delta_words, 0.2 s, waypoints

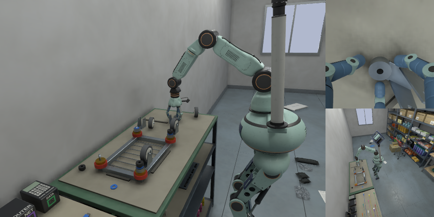R 64 580 1405, 1 100 0, -39 0 -92, 51, tips 0 -34 147, 29 17 146, -29 17 146. Base. Camera 607, -2 34 94, 100 4 0

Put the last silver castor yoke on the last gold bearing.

R close 24t500513500i490494500m510494500 B500500500
